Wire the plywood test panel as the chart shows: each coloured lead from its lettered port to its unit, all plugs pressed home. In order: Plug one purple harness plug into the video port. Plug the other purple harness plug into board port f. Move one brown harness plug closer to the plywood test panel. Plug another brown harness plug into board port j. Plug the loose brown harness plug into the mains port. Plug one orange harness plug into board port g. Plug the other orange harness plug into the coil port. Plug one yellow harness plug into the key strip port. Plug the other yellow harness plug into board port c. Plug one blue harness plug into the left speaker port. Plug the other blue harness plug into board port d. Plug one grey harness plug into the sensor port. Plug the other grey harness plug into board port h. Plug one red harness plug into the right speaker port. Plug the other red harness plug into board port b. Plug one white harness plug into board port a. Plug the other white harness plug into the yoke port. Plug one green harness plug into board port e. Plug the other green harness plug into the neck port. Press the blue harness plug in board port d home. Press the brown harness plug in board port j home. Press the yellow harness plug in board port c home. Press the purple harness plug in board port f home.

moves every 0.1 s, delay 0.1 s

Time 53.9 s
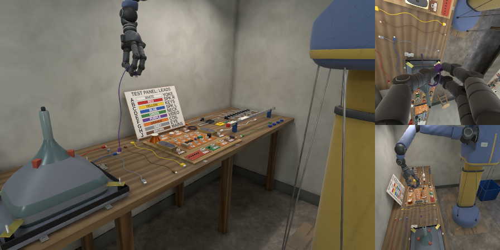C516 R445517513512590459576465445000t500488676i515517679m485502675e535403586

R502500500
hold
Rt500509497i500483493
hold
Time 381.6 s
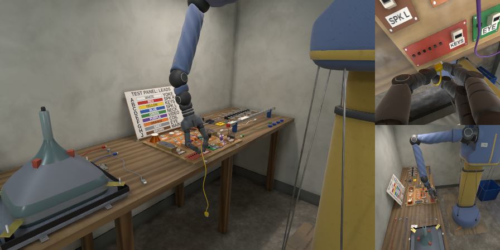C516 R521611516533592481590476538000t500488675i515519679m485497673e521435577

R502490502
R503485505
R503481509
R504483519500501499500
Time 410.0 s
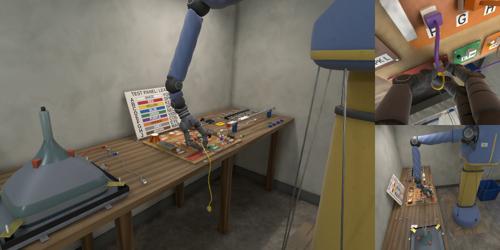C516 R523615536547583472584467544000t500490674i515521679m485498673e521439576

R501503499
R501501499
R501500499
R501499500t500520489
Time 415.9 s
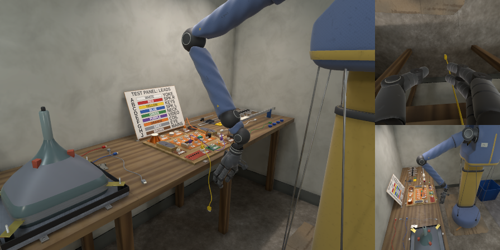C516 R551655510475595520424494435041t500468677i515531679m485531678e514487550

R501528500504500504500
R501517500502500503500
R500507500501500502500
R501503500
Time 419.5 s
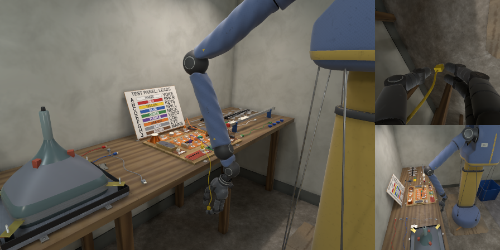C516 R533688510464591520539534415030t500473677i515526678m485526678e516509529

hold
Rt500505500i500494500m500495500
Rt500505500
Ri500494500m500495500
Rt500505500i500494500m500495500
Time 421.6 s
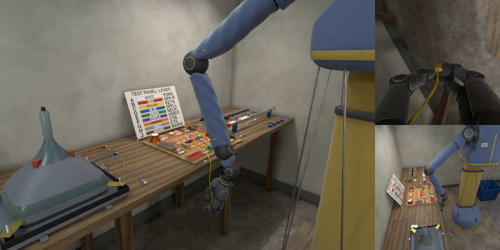C516 R533687510464591520539534415004t500484675i515518678m485502675e516509529

Ri500487496
R502499498t500514494i500482493m500494497
R504495496t500522490i500476490m500488494
R507489493t500522489i500475489e495493501
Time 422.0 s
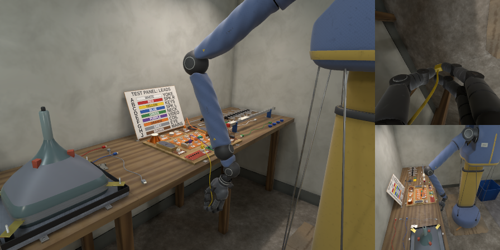C516 R533687509464591520539534415001t500484675i515518678m485499674e515509529

R511481490t500522490i500474488m500491496e493489503
R515471487i500472487e492484508
R515462487e492479514
R514454487e490473517
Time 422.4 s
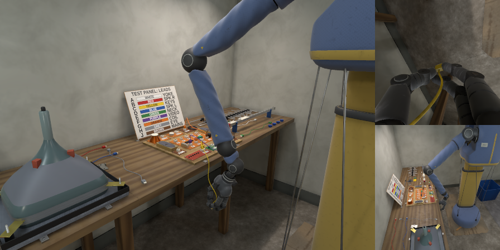C516 R538677505464591520540534415000t500486675i515518679m485496673e513503532

R513448488e490470519
R511445491e490466522
R508443492500499500500e491464523
R506442495500498499500e492460524
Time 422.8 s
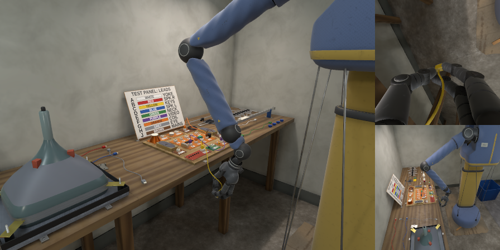C516 R543655501464591520540534415000t500486675i515518679m485496673e509490540

R503442497501496499500
R500442502501492498500
R498442506501489496500e506446542
R497443511501486495500e513440548
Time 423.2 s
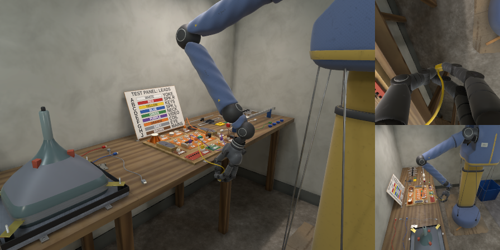C516 R543631500465592517548533419000t500486675i515518679m485496673e508471553

R497446515501483495500
R497450518500481495500t500520490i500471486
R496455521500480494500
R495460524500479494500
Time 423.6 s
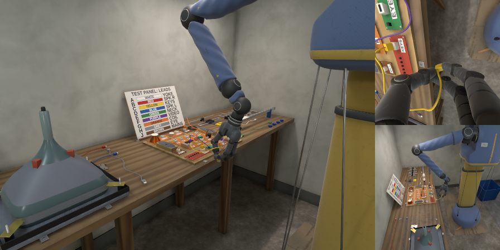C516 R542609506470595511568529433000t500486675i515518679m485496673e517446572

R492465529500479495500
R491469535499479496500
R488472543499478496500
R485474549498476496500e547434528
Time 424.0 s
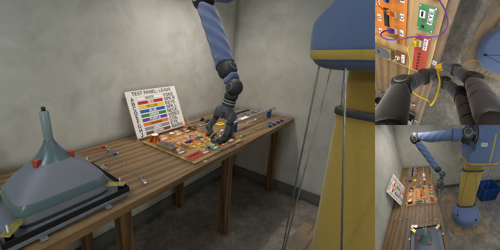C516 R539595519475597502587523457000t500486675i515518679m485496673e534421587

R482477552498475496500e544439521
R480481553498476496500e538446515
R477487552498477497500e529460509
R475493552498478497500e519472504
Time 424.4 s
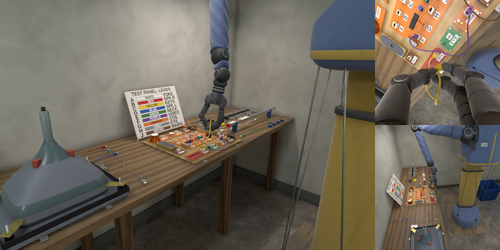C516 R531586540482598492598517489000t500486675i515518679m485496673e549400594

R473499551497478498500e508484500
R470504550497479499500t500520491i500470485e501493499
R469508549497481499500e496502499
R471511547497483500500
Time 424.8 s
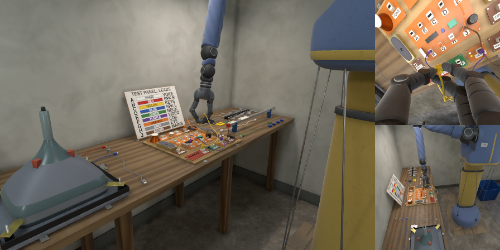C516 R520586561488598483597515520000t500486675i515518679m485496673e551396594

R474515543498487500500
R478520538499491500500
R482523532
R486523526501498501500
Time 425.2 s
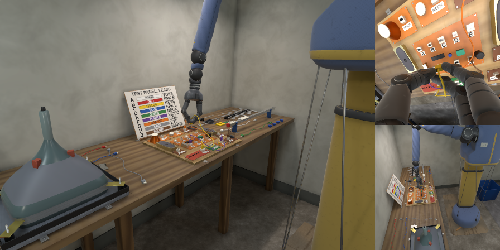C516 R509593579492597478592516536000t500486675i515518679m485496673e544403592

R490519519
R494513512
R498506506
R500502502
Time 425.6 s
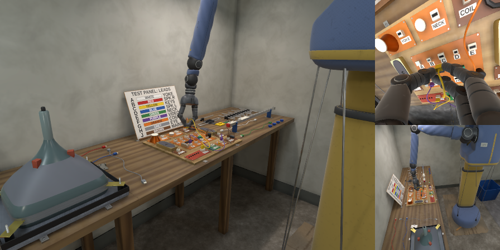C516 R505600586492597478592516537000t500486675i515518679m485496673e540409590

hold
hold
R499506501500501499500
R498513502500502498500
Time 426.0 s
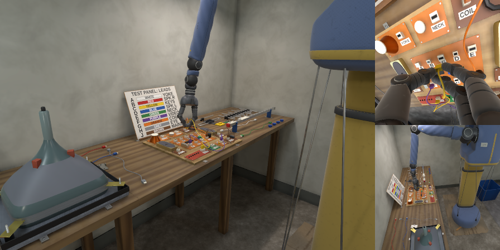C516 R505600587492597479592516536000t500486675i515518679m485496673e540409590

R497519501500503498500t500519492i500469485m500492496
R498520500500502498500
R500516499
R501510499t500521490
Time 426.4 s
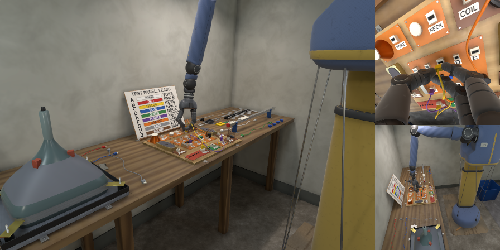C516 R504608587494597478593513534000t500485676i515517678m485496673e535417588

R501504498501501500500
hold
R501500499
hold
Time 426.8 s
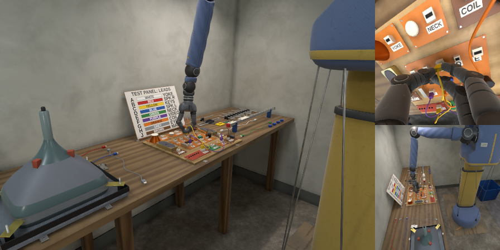C516 R504609587494598479594512533000t500485676i515517678m485495673e534418587

hold
R501501499
R501502498
R502503497
R502503498t500521491i500469484m500492495
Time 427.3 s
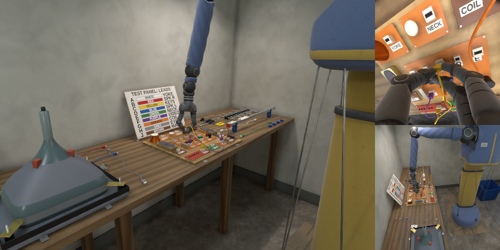C516 R504610587494598479594512533000t500485676i515517678m485495673e534418587

R501500500
R500499500
hold
hold
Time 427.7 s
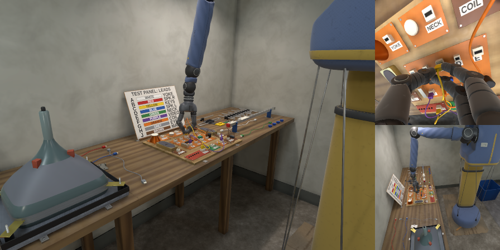C516 R504610586495598479594512533000t500485676i515517678m485495673e534418587

hold
hold
R501502499
R501504499
R501505499
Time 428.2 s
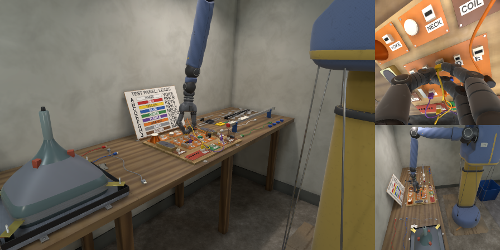C516 R504610586494598479594512533000t500485676i515517678m485495673e534418587

R501506499
R501507499
R501508499
R500509499
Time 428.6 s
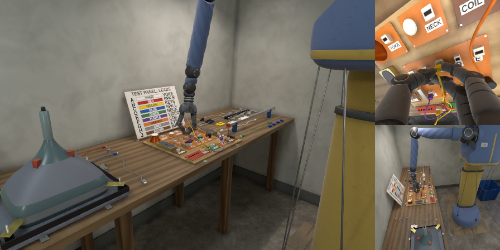C516 R504611587494598479594512533000t500485676i515517678m485495673e533420587

R500509499
hold
R501506498
hold
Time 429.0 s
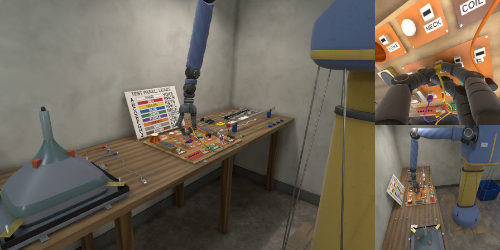C516 R504612587494598479594512533000t500485676i515517678m485495673e533421586

hold
R500504498
R500502498
R500501498
R501500498t500516494i500475489m500494497
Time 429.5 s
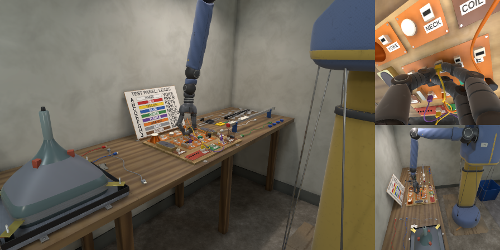C516 R504612587495598479594512533000t500485676i515517678m485495673e533420586

Rt500505498i500491497m500498499
R500500498t500499500i500501500m500501500
Rt500498500i500502500m500502500
Rt500497500i500502500m500503500
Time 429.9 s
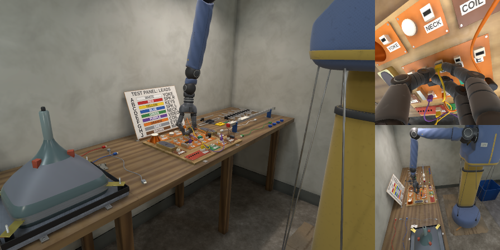C516 R504612587494598479594512533002t500483676i515520679m485497673e533420587

Rt500496500i500503499m500504500
Rt500489500i500510499m500520503
Rt500492500i500511499m500524504
Ri500507500m500522504
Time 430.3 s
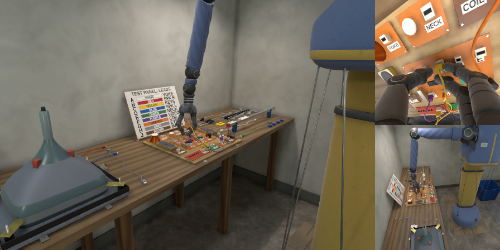C516 R504612586494598479594512533023t500474677i515528678m485512675e533420586

Ri500499500
Rt500499500i500496500m500506501
Ri500496500m500503501
hold
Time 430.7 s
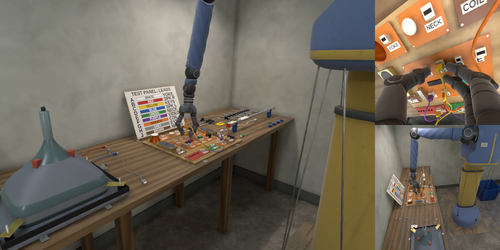C516 R504612586494598479594512533030t500473677i515527678m485525678e533420586

hold
R501497500m500501500
R502492501
R502485503
R502477503
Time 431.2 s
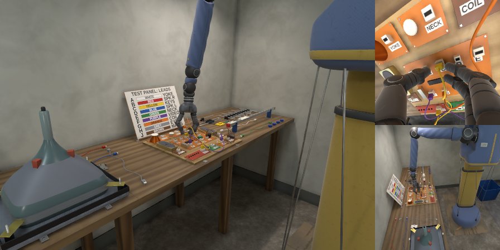C516 R504609587494598479594512533031t500472677i515526678m485526678e534417587

R502468504
R502461503
R502455502e523466509
R502454501e525464508
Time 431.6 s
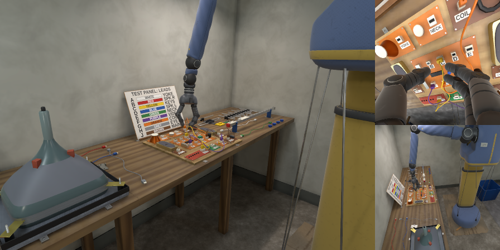C516 R505594588494598479594513533031t500472677i515526678m485526678e543403591

R501458500e522470506
R501466500e515476502
R500476500
R500485499
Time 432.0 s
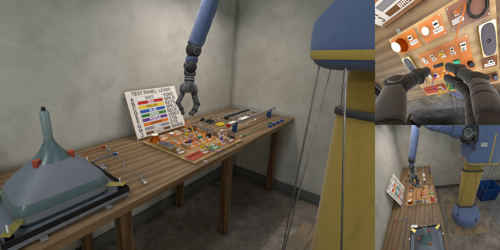C516 R505579589494598479594513533031t500472677i515526678m485526678e551391592

R500493499
hold
hold
hold
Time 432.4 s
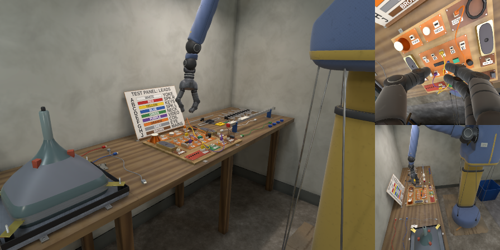C516 R505577589494598479594512533031t500472677i515526678m485526678e552389592

hold
hold
R500500498
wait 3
Rt500497501i500503501m500503501
Rt500482506i500518505m500519505
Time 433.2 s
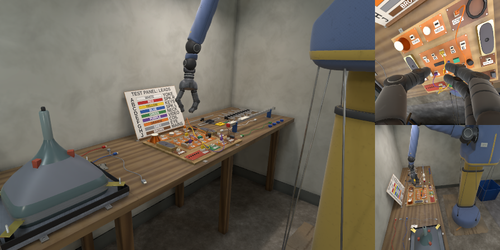C516 R505577588494598479594512533032t500472677i515527678m485526678e552389592

Rt500463506i500541505m500541505
Rt500447501i500549501m500549501
Rt500457495i500545495m500545495
Rt500474494i500528494m500528494
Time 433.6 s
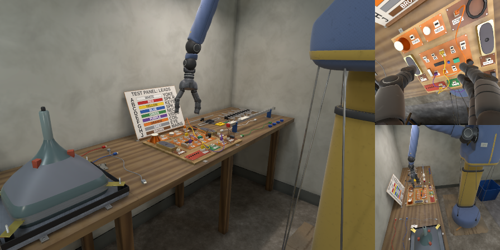C516 R505577588494598479594512533133t500421681i515576682m485577682e552389592

Rt500486495
hold
hold
Rt500499500i500501500
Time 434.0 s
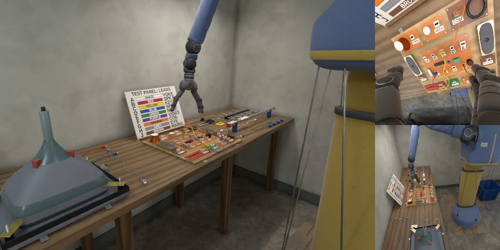C516 R505577588494598479594512533152t500407676i515590678m485590678e552389592

R498500498t500501500
R493500495500501499500
R483500489501504499500t500509500i500491500m500491500
R471500483502507498500t500512500i500488500m500488500
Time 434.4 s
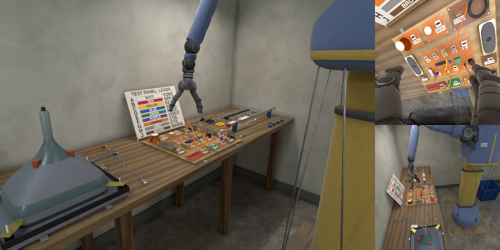C516 R501577586495598479594512531152t500410677i515588678m485588678e551390592

R460500476502509498500t500512500i500489500m500489500
R452500471503510497500t500509500i500489500m500489500e484521497
R448500469503511497500t500507500i500489500m500489500e481526496
R447500469504511497500t500506500i500489500m500489500e478529494
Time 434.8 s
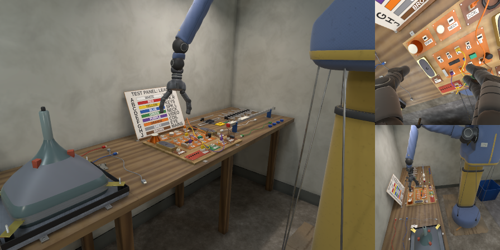C516 R482577576496598483598507517125t500425677i515572678m485572678e545397591

R447501470504511498500t500506500i500489500m500489500e476531492
R448502469504512498500t500506500i500489500m500489500e474535490
R448505469504512498500t500507500i500489500m500489500
R449509469504512498500t500508500i500489500m500489500
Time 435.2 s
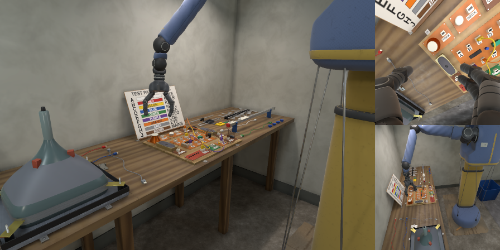C516 R460578564497599489600503500104t500432677i515559678m485559678e535410587

R450513470504511498500t500509500i500488500m500489500
R450517470504511499500t500509499i500488496m500488495
R450519471504512499500t500509500i500488491m500488490
R451519471504512499500t500509500i500487484m500487484
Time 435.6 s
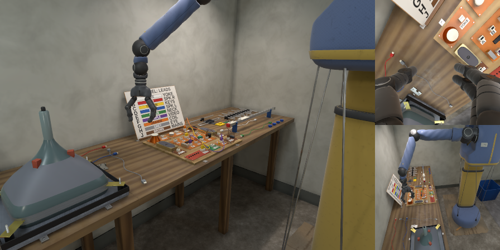C516 R438584552499600493599500484077t500443677i515543674m485543674e522428578

R452520472504511499500t500509500i500488486m500489487
R455522473504510499500t500511493i500490491m500489492
R461529476504509500500t500512488i500490497m500490497
R468536481503507501500t500512484i500494499m500494499
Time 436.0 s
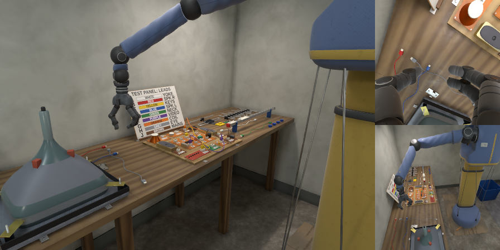C516 R419594541501600497595499469049t500457671i515529660m485529661e508447563

R478542487502504501500t500512488i500495500m500494500e475541457
R487543492t500509493i500496500m500496500
R493537495t500507498i500496500
R498527499t500505500
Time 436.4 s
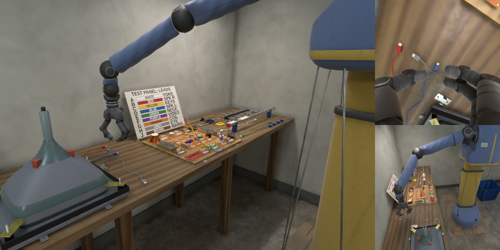C516 R411611537501600499594499465031t500470658i515524660m485523660e501462548

R500515500501500501500t500505500
Rm500499499
Rt500506498i500497498m500496498
Rt500501500i500499500m500499500
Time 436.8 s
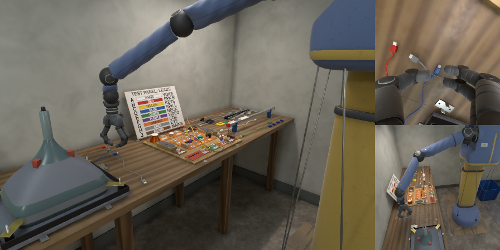C516 R411615537500600499594499465024t500475658i515522660m485522660e500464546

Rt500503499i500497499m500497499
Rt500500501i500502501m500502501
hold
hold
R502499501
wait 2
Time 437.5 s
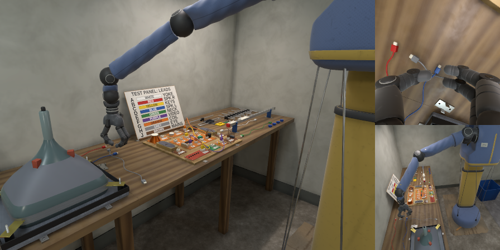C516 R411615537500600500594500465023t500477658i515522660m485522660e501464546

hold
R501504499
R501510498501499500500
R501517497501498500500
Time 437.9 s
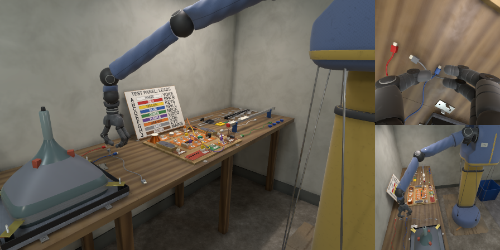C516 R411617537500600500594500466023t500477658i515522660m485522660e500466545

R500519498
R501516499500499501500
R502511500
hold
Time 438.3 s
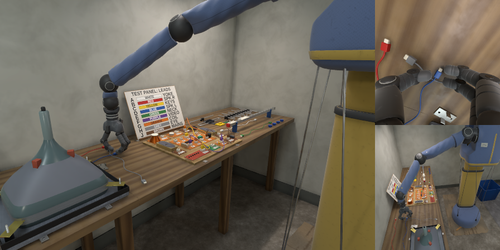C516 R410623536500600500595500467023t500477658i515522660m485522660e499471541

hold
hold
hold
R501500499
R501502500
